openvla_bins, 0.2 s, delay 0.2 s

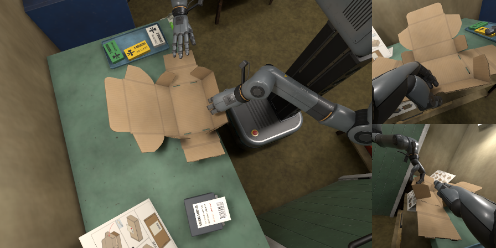R 9 -333 948, 20 73 66, -15 68 -71, 28, tips 58 103 74, 33 143 96, 6 153 102, -22 144 97. L 128 -97 866, -4 -4 100, 89 -45 2, 27, tips 17 -22 124, 25 -63 125, 6 -68 125, -15 -70 121. Base. Camera 1657, -1 -29 -96

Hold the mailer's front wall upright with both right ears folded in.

128 128 128 128 128 128 73 128 128 128 128 128 128 128 128 128 128 128 128 126 128 127 129 130 129 35 128 128 128 128 131 128 128 130 128 128 128 128 128 128 128
